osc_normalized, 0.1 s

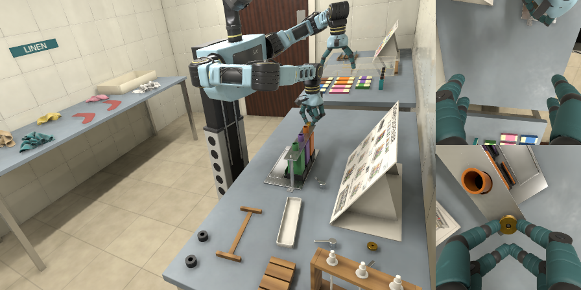R 355 104 150, 0 0 -100, -96 29 0, 17, tips 19 -17 130, 19 17 130, -19 6 126, -19 -4 126. L 378 279 347, 0 0 -100, -93 -36 0, 112, tips 19 66 131, 19 -67 131, -19 -66 131, -19 66 131. Base. Camera 911 -934 686, -68 57 -46, 70 69 -17

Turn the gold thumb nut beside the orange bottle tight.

[0.013, -0.014, 0.000, 0.007, 0.000, -0.315, 0.94, -0.001, -0.075, 0.031, 0.000, 0.113, 0.069, 0.000, 0.075, 0.044, 0.000, -0.069, 0.050, 0.000, 0.000, 0.000, 0.000, 0.000, 0.000, -0.99, 0.000, 0.000, 0.000, 0.000, 0.000, 0.000, 0.000, 0.000, 0.000, 0.000, 0.000, 0.000, 0.000, 0.000, 0.000]
